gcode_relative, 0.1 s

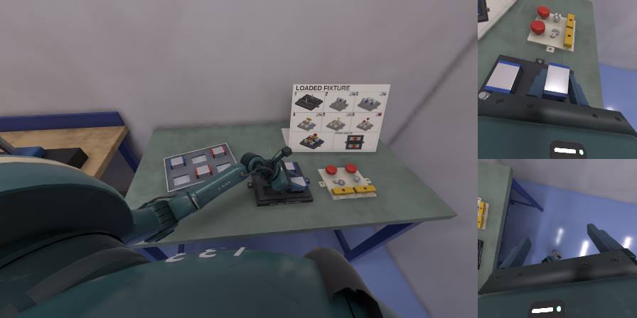R 178 -486 340, 38 -25 -89, -55 -83 0, 110. L 534 1 67, 42 -71 -56, -86 -51 0, 40. Base. Head 25 46. Camera 103 34 574, 63 30 -72, 42 -91 0

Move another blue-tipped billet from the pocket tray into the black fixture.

T2 G91 G1 X-0.1 Y-0.1 Z-0.7 A0.0 B0.0 C0.0 S27.7
